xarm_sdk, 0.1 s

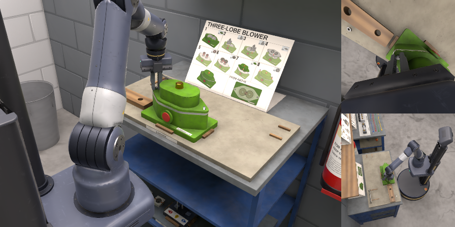R 471 242 127, 0 1 -100, 85 -52 -1, 12. Base. Camera -256 -579 685, 59 61 -53, 72 -70 0
arm.set_servo_cartesian([471.0, 241.8, 127.1, -179.6, -0.7, 58.4])
arm.set_gripper_position(93)
base.move(0.0, 0.0, 0.0)

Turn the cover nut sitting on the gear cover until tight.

arm.set_servo_cartesian([470.7, 242.0, 127.3, -179.6, -0.6, 58.4])
arm.set_gripper_position(209)
base.move(0.0, -0.1, 0.0)
